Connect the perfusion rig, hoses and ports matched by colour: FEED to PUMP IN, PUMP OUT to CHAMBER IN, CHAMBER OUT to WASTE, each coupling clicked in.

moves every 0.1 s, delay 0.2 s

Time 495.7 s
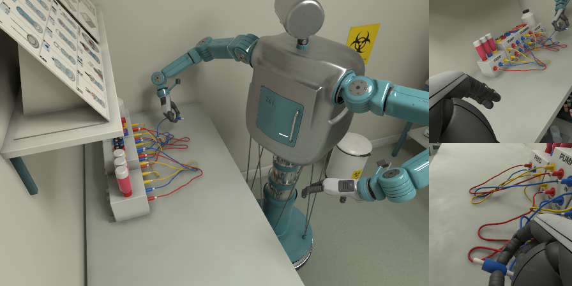C539 R454724567551586494470511405002t518534606i519557608m507545563e493649610 L586681407491593537598515487096t515512623i521394624m504394625e673616413

R468501491503542499500e508492508
R469501491502542499500e503488506
R471501494502542498500e498483504
R473501501503541498500e494478502
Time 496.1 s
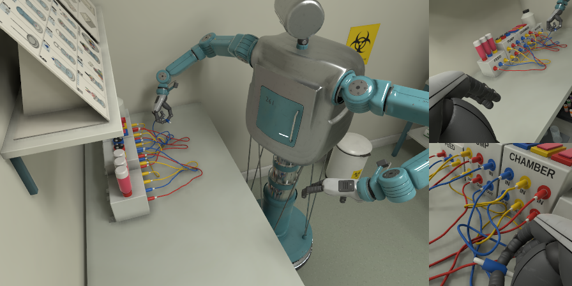C539 R441724562541586469422515439002t518535606i518557608m507545563e497646615 L586681407491593537598515487096t515512623i521394624m504394625e673616413

R476502507502538498500
R482502509500531499500
R487502511500526499500
R488501512500524498500t502516491i503485490m500500499e504503502
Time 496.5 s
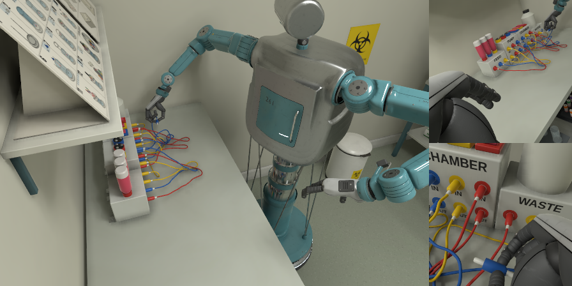C539 R429724563519586452402519495002t518535606i518557608m507545563e494635615 L586681407491593537598515487096t515512623i521394624m504394625e673616413

R485501516500528498500t502512494i503488493m500501498e509513504
R482502520500533497500t501509495i501491495m500500499e513522504
R479503523500538497500t501511494i502489494e512528501
R478502523499541497500t502513493i503488493m500499501e506527496
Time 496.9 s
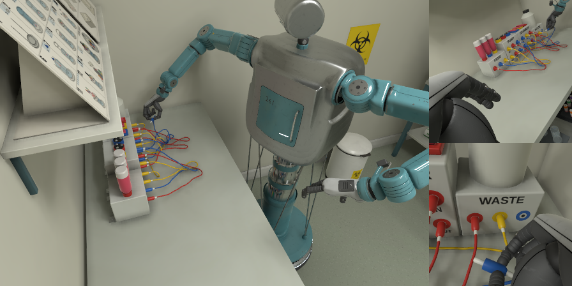C539 R423725568505585448406522527002t518534606i518557608m507546561e495637616 L586681407491593537598515487096t515512623i521394624m504394625e673615413

R478504523499542498500t502515492i503486492e498524491
R477506520499542498500t502517490i503484490
R477510513499539498500t502519489i504483489
R477514505498532499500t503520488i504482488
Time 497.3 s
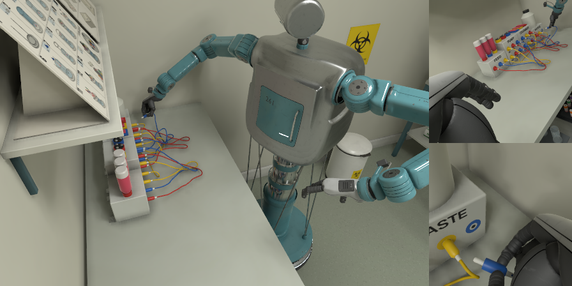C539 R413726577479585451437527573002t518534606i518557608m507545562e498647615 L586681407491593537598515487096t515512623i521394624m504394625e673615413

R480515498498522499500
R485511495499512500500
R491506496500505500500t502518490i504483489
R496503498t502516491i503485490
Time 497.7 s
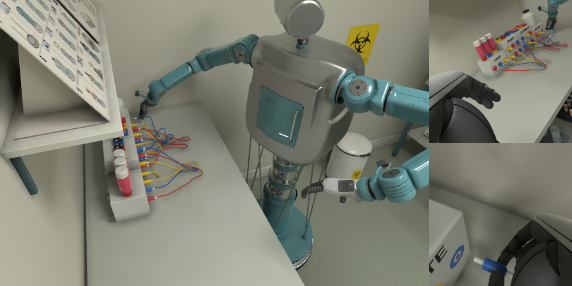C539 R403732579463584461473530592001t518535606i518557608m507545562e491661602 L586681407491593537598515487096t515512623i521394624m504394625e673616413

Rt501512494i502489493m500501499
Rt501509496i502491495
hold
Rm500500501
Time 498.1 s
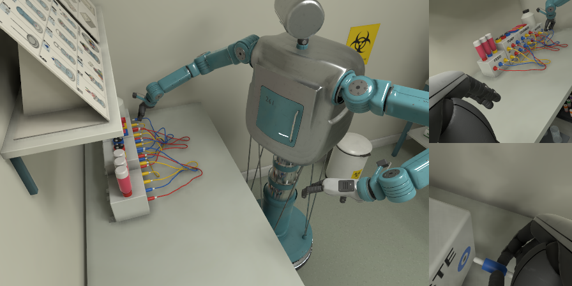C539 R402733579462584462475530592002t518534606i518557608m507546561e491662601 L586681407491593537598515487096t515512623i521394624m504394625e673616413

R498498498500499499500
R496497497500498498500
R496498497
R497499498
